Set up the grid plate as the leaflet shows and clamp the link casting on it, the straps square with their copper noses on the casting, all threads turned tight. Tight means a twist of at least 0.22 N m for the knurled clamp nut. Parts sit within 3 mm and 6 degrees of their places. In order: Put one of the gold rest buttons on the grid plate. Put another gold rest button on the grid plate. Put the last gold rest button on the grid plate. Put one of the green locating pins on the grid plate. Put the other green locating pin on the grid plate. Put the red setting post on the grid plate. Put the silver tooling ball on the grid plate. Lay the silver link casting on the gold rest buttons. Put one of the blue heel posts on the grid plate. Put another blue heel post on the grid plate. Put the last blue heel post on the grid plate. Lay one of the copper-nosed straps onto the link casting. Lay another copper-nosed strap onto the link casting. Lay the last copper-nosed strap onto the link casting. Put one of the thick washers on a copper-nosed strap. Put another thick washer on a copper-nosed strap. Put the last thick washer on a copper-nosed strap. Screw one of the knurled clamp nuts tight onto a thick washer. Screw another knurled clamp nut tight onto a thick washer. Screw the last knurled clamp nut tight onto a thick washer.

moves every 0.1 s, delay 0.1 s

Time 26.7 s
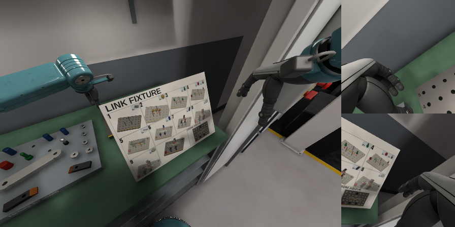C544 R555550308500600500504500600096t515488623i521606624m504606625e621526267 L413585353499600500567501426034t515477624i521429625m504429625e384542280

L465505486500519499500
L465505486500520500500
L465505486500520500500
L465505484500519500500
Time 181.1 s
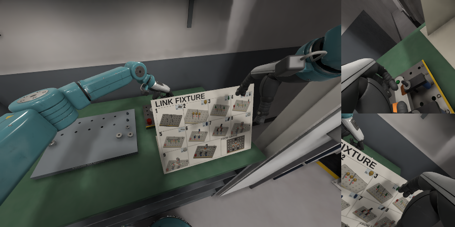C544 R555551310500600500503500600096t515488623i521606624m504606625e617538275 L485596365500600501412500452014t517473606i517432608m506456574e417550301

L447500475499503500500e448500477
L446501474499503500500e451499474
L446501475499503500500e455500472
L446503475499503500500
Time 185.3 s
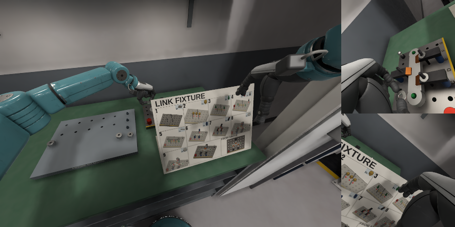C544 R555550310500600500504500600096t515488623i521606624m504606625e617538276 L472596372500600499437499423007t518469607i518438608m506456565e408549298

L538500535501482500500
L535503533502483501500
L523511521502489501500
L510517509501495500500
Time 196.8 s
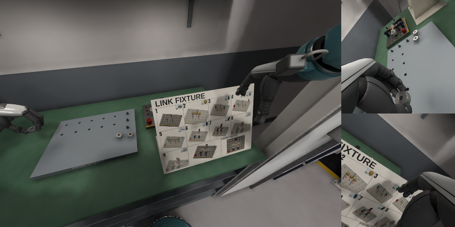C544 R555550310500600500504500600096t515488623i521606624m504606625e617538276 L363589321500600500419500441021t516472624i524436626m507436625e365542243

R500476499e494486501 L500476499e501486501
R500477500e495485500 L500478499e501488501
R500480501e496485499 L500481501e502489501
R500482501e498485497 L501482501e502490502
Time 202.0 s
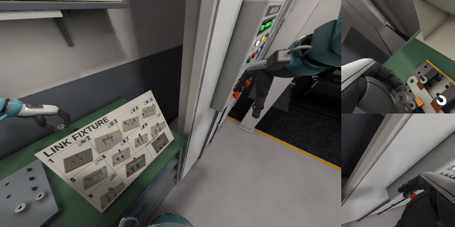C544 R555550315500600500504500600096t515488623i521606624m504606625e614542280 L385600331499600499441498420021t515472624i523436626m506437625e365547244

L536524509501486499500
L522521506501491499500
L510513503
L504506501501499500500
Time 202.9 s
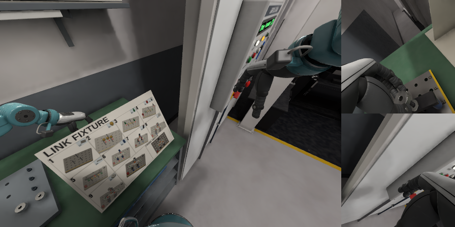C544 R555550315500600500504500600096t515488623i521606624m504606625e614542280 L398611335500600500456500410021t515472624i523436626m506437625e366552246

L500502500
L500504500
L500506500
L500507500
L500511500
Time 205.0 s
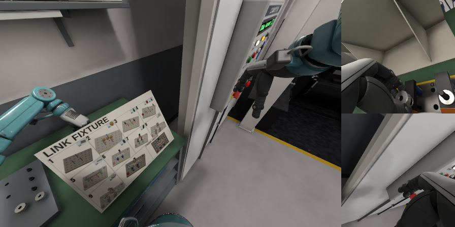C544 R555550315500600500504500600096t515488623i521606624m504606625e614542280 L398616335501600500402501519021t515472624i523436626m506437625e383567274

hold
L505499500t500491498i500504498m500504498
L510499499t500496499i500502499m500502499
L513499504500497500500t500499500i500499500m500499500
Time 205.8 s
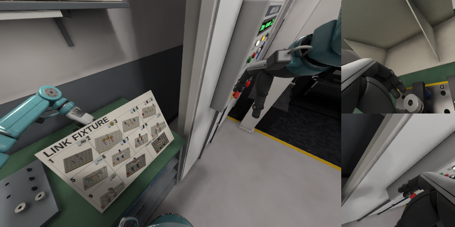C544 R555550315500600500504500600096t515488623i521606624m504606625e614542279 L404616337500600500401500512033t512483625i523435625m506436625e384568274

L513500493500493500500t504496499i500493500m500493500
L508500488499493500500
L502501486499492499500t507498500
L495500486499492500500t511499501m501499500
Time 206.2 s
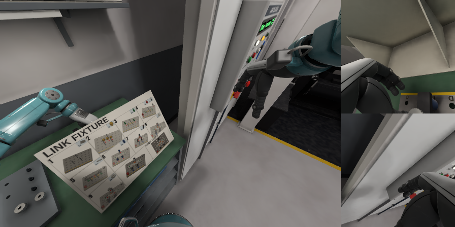C544 R555551315500600500504500600096t515488623i521606624m504606625e614542279 L409616335500600500400500503035t507478623i523428626m506429625e381568270

L488500488499492500500t513503502
L484501494500492500500t510508502
L483503501500492500500t505511502
L485503508500492500500t500512502
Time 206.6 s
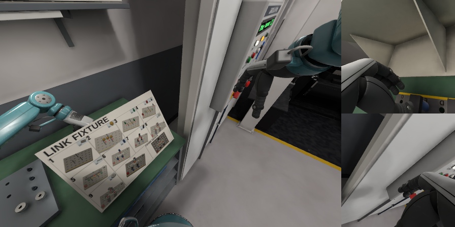C544 R555550315500600500504500600096t515488623i521606624m504606625e614542280 L405616332500600500400500492031t522473624i523427626m507428625e377567265

L490501512500493500500t497509501
L497499514500493500500t496505500
L502500514500493501500t495502500
L507500512500493500500t494499499
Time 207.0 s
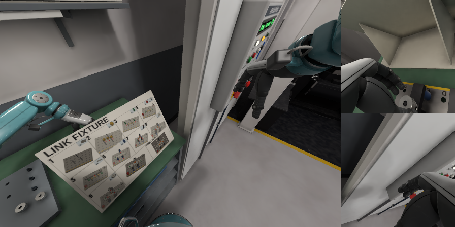C544 R555550315500600500504500600096t515488623i521606624m504606625e614542280 L401616337500600500402500482044t521486625i523427626m507428625e378567266

L511500509500493500500t494495499
L514500504500493500500t496492499
L515501499500494500500t498489499
L512500492500494500500t503487499
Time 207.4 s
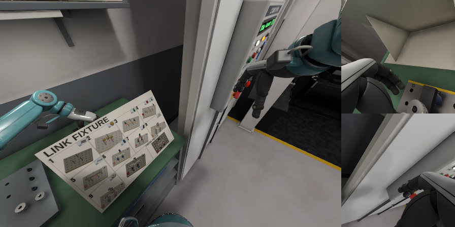C544 R555550315500600500504500600096t515488623i521606624m504606625e614542280 L405617340500600500404500472047t509489624i523427626m507428625e379568267

L508500487500493500500t508487500
L501500485500492500500t510490500
L496500484499493499500t514493501
L490500486499492500500t515500502
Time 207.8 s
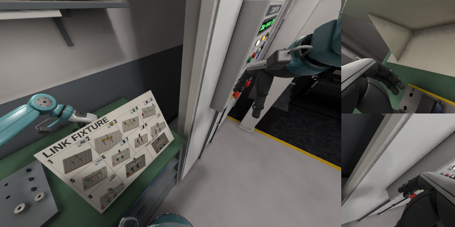C544 R555551315500600500504500600096t515488623i521606624m504606625e614542279 L408616336500600500407500463027t506469621i523427626m507428625e376567261

L484501493500492500500t512508502
L483502502500493500500t508513503
L484502508499493500500t502516503
L489502512500493501500t497516502
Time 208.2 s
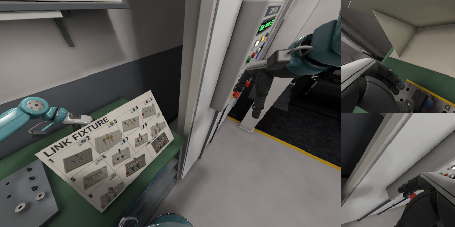C544 R555550315500600500504500600096t515488623i521606624m504606625e614542280 L403616335501600500411500454029t527471623i523427626m507428625e373565257

L494501515501493501500t496512501
L501501515500493500500t494506500
L507500513500493500500t493500500
L512500509501493500500t492495500
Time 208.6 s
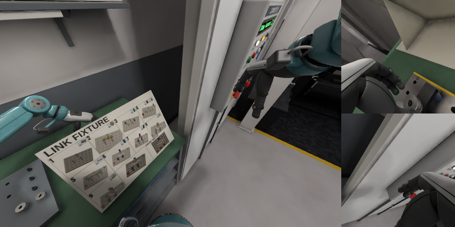C544 R555550315500600500504500600096t515488623i521606624m504606625e614542280 L401617340500600499417500445049t525492625i523427626m507428625e374566259

L514500505501493500500t491488500
L515500499500493500500t492482500
L515500493500493499500t498478500
L510500488500493499500t506475500e491490486
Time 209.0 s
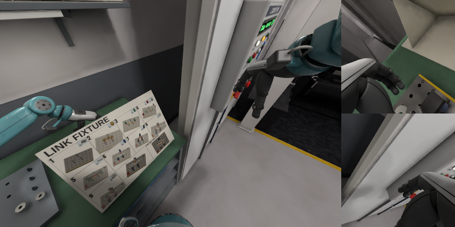C544 R555550315500600500504500600096t515488623i521606624m504606625e615542280 L405617341499600500423499436051t501493623i523427626m507428625e374566258

L505500485500493499500t513476500
L501500486499493499500t517477500
L498500488499493498500t522480500
L496500493499493498500t525483499
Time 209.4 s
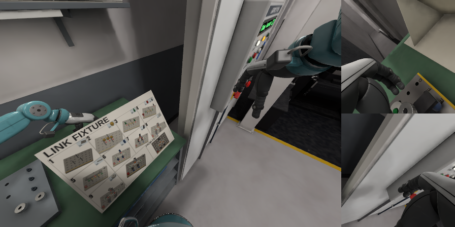C544 R555550315500600500504500600096t515488623i521606624m504606625e615542279 L403617337499600500429499430037t495480622i523427626m507428625e371562253

L494500499499492499500t526485499
L496500506500492499500t524486498
L498501511500493500500t522487497
L503501513500493500500t518487496
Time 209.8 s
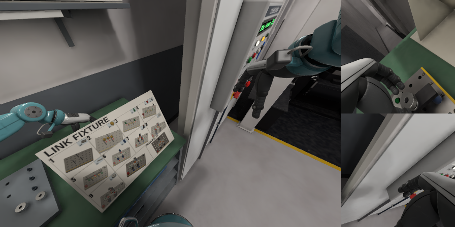C544 R555550315500600500504500600096t515488623i521606624m504606625e615542280 L398617339500600500436500423035t515478624i523427626m507428625e370561252

L509501514500493499500t514487496
L515501512500493499500t510484496
L519500509500493499500t509482496
L521500501500492499500
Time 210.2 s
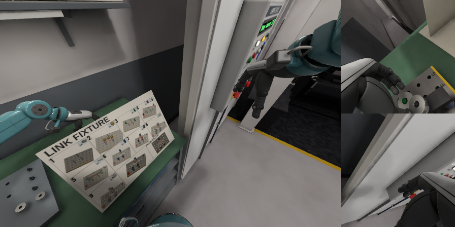C544 R555550315500600500504500600096t515488623i521606624m504606625e615542280 L399617344499600500444499417036t517478624i523427626m507428625e372563255

L518501493500492499500t511493498
L507500489501492500500t494507502
L501501488500493500500t488512504
L496500488500493500500
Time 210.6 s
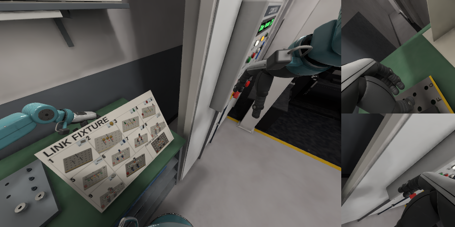C544 R555550315500600500504500600096t515488623i521606624m504606625e614542280 L405617341500600500453500412027t524469622i523427626m507428625e371563253

L492500489500493500500t493508502
L486501493500493500500t493508501
L484501496500494500500t492508500
L485501495t490507500
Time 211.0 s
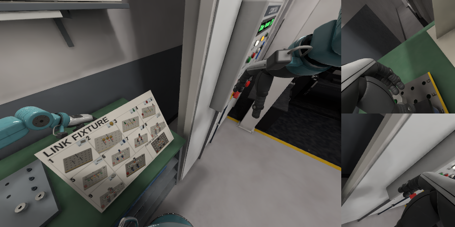C544 R555550315500600500504500600096t515488623i521606624m504606625e614542280 L401617337500600500463500407037t520479625i523427626m507428625e368558248

L490500493500499500500t490504500
L496500493t496500500
L499500497t502498500
Lt504496500
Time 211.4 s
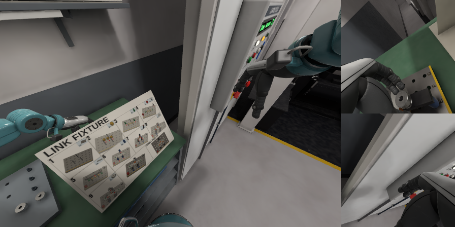C544 R555550315500600500504500600096t515488623i521606624m504606625e614542280 L398617335500600500464500407040t511482625i523427626m507428625e367554246

hold
L500500500
hold
L501499503
L503499508
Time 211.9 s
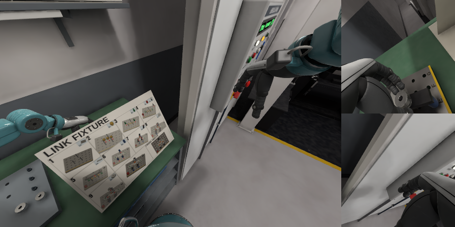C544 R555550315500600500504500600096t515488623i521606624m504606625e614542280 L399617335500600500464500407036t515479625i523427626m507428625e367554246

L501499511
L495500511
L494500513
L497500515t499494499
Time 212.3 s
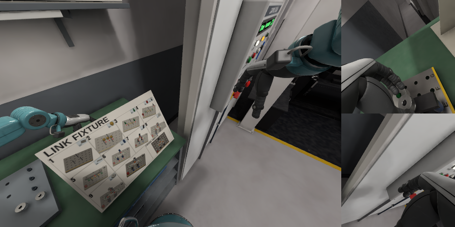C544 R555550315500600500504500600096t515488623i521606624m504606625e614542280 L398617338500600499464500407041t516484625i523427626m507428625e368558249

L503500515t499492499
L510499513t501489499
L515499508t503488499
L518500501t507489499
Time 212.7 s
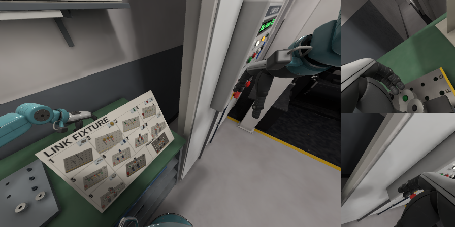C544 R555550315500600500504500600096t515488623i521606624m504606625e614542280 L398617343500600500464500407041t509484624i523427626m507428625e371562253

L516501493t509494499
L512501487t511499500
L503501484t507504501
L495502485t504507502
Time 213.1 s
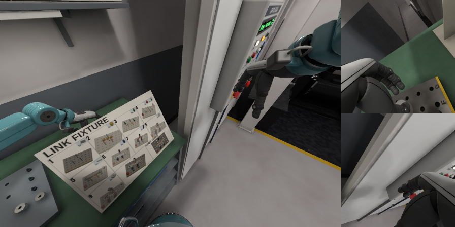C544 R555550315500600500504500600096t515488623i521606624m504606625e614542280 L404617341500600500464500407027t518469622i523427626m507428625e369561251

L490502489t500509502
L486501493t497510502
L484501499t494510502
L484501507t492508501
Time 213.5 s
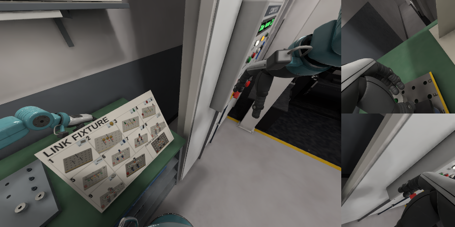C544 R555551315500600500504500600096t515488623i521606624m504606625e614542280 L402617337500600500464500407032t524474624i523427626m507428625e368558249

L488501512t491504500
L495500515t490498499
L503499515t493494499
L510499513t496491499
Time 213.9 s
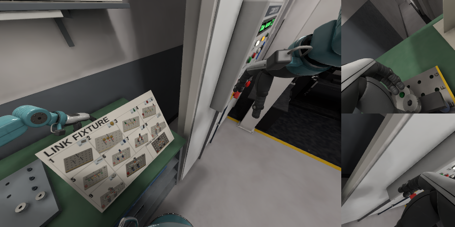C544 R555550315500600500504500600096t515488623i521606624m504606625e614542280 L397617342500600499464500407045t513488625i523427626m507428625e370561252

L514499508t500490499
L517499502t504489500
L516499494t509490500
L513500488t512493501
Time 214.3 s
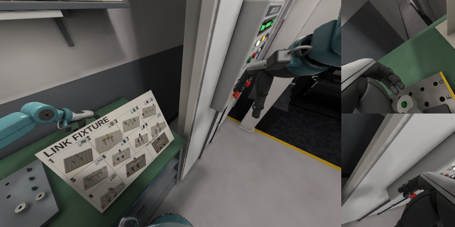C544 R555550315500600500504500600096t515488623i521606624m504606625e614542280 L401617344499600500464500407038t504481623i523427626m507428625e371563253

L508500484t513497501
L500500482t513506503
L491501486t510512503
L484501492t506516503
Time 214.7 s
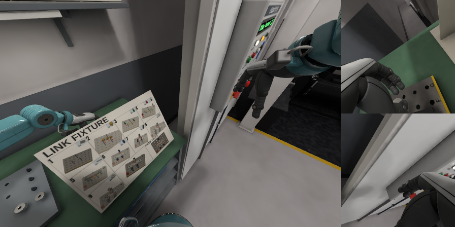C544 R555551315500600500504500600096t515488623i521606624m504606625e614542280 L404617339500600501464501407021t516464621i523427626m507428625e369560250

L484502494t501517503
L488502492t497515502
L493501492t496509501
L498500495t493500500
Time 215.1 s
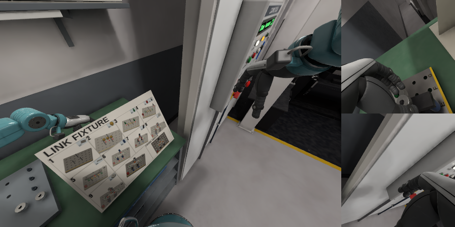C544 R555550315500600500504500600096t515488623i521606624m504606625e614542280 L399617335500600500464500407040t523483625i523427626m507428625e367555246

Lt493495499
hold
hold
L501500503
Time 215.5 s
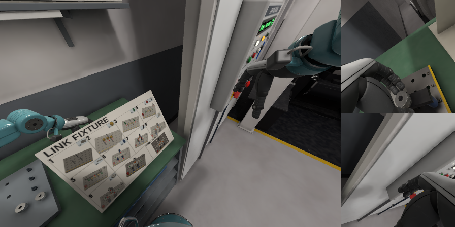C544 R555550315500600500504500600096t515488623i521606624m504606625e614542280 L398617335500600500464500407038t516480625i523427626m507428625e367555246

L501500507
L496500511
L490500513
L493499517t499498500
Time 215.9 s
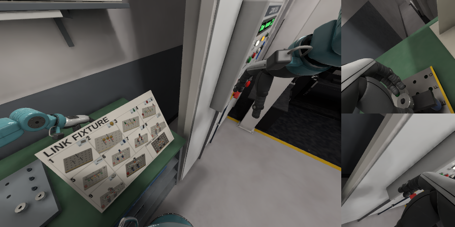C544 R555550315500600500504500600096t515488623i521606624m504606625e614542280 L398618337500600500464500407038t516481625i523427626m507428625e368557248

L500500518t499497500
L509500517t500496500
L515500512
L519500503
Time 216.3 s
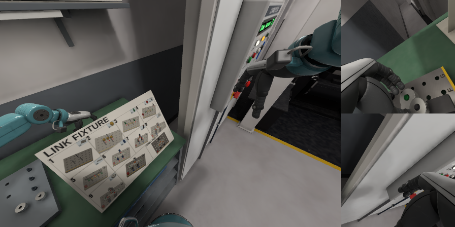C544 R555550315500600500504500600096t515488623i521606624m504606625e614542280 L397617344500600500464500407038t513480625i523427626m507428625e371563253

L520500495t503498500
L515501486t504501500
L508502481t504503500
L498501480t503505501
